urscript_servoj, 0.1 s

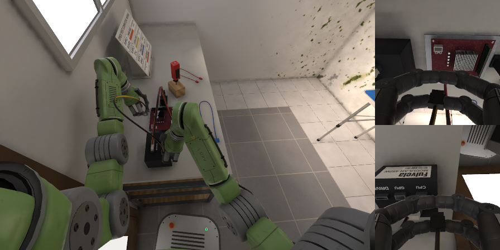R joints -38 -19 74 67 138 147 -23, 370 114 1004, -5 31 -95, -99 -17 0, 0, tips 18 -7 129, 18 3 129, -18 16 129, -18 -16 129. L joints 17 13 65 33 139 149 -61, 579 264 1011, 3 -32 -95, 99 15 -2, 0, tips 18 6 129, 18 -3 129, -18 -16 129, -18 14 127. Torso joints 752. Base. Camera 106 9 1588, 58 5 -82, 9 -100 0
servoj([-0.6604, -0.3393, 1.2953, 1.1777, 2.4046, 2.5672, -0.4053]) # right
rq_move(255) # right
set_thumb([0.018, -0.007, 0.129]) # right
set_index([0.018, 0.003, 0.129]) # right
set_middle([-0.018, 0.016, 0.129]) # right
set_ring([-0.018, -0.016, 0.129]) # right
servoj([0.2911, 0.2351, 1.1267, 0.5759, 2.4297, 2.6036, -1.0672]) # left
rq_move(255) # left
set_thumb([0.018, 0.006, 0.129]) # left
set_index([0.018, -0.003, 0.129]) # left
set_middle([-0.018, -0.016, 0.129]) # left
set_ring([-0.018, 0.014, 0.127]) # left
set_torso([0.752])
set_base([0.000, 0.000, 0.0000])

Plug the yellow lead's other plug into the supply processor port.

servoj([-0.6875, -0.2908, 1.2382, 1.1776, 2.4315, 2.5277, -0.3524]) # right
set_thumb([0.018, 0.010, 0.116]) # right
set_index([0.018, -0.023, 0.107]) # right
set_middle([-0.018, -0.011, 0.110]) # right
set_ring([-0.018, 0.011, 0.110]) # right
servoj([0.2670, 0.2038, 0.9865, 0.6958, 2.5286, 2.4598, -0.9469]) # left
set_thumb([0.018, -0.011, 0.115]) # left
set_index([0.018, 0.023, 0.106]) # left
set_middle([-0.018, 0.011, 0.110]) # left
set_ring([-0.018, -0.011, 0.111]) # left
